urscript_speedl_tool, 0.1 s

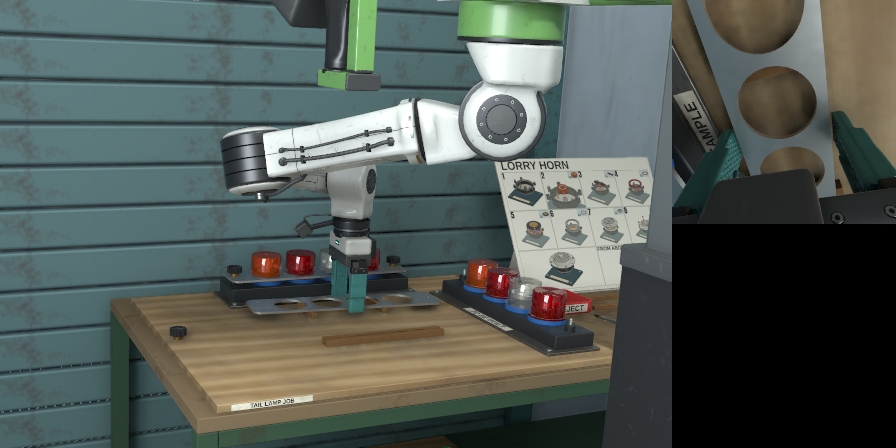R 43 479 1681, 0 100 0, 33 0 -94, 82. Base. Camera 511, 1 20 98, 100 -5 0

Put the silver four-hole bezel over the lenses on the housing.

speedl(in_tool([0.005, 0.006, 0.010, 0.00, 0.00, 0.00]), a=5)
rq_move(75)
set_base([0.000, 0.000, 0.00])
